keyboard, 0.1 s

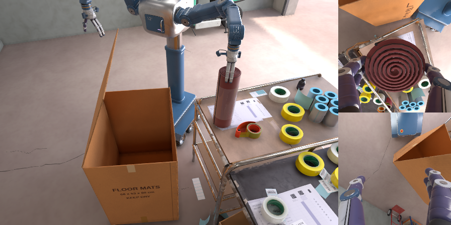R -510 673 1475, 0 100 0, 86 0 -51, 126, tips 0 -75 146, 12 74 147, -12 74 147. L 302 765 1103, 0 100 1, 22 -1 98, 120, tips 0 71 145, 12 -65 146, -12 -69 146. Camera 1915, -2 69 72, 100 4 0

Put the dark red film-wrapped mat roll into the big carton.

L> x14 thumb 0 -11 4 index 0 8 2 middle 0 8 2
